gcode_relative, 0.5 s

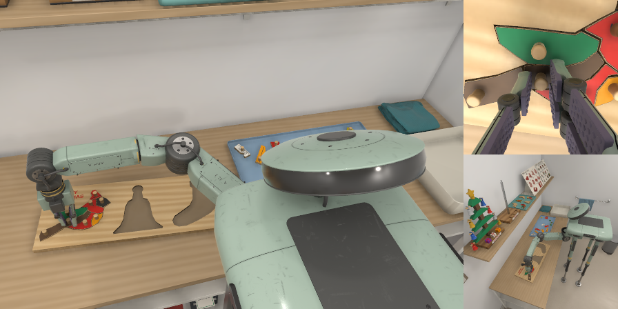R 525 561 36, 0 0 -100, 10 -99 0, 18. Base. Camera -183 288 976, 66 -22 -72, -26 -96 6

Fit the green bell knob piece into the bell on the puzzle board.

G91 G1 X-0.5 Y-4.2 Z24.4
